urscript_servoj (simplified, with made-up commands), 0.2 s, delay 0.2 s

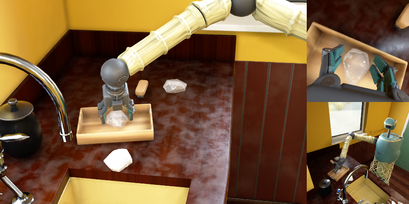R joints 111 20 52 72 97 78 116, 947 -189 29, 14 -38 -91, -94 -35 0, 83. Torso joints 590. Camera 565 1068 857, 17 -84 -51, -98 -17 -3
servoj([1.9363, 0.3421, 0.9028, 1.2565, 1.6948, 1.3680, 2.0308])
rq_move(66)
set_torso([0.590])

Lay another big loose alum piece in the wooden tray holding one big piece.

servoj([1.9501, 0.3441, 0.9065, 1.2584, 1.7026, 1.3798, 2.0242])
rq_move(67)
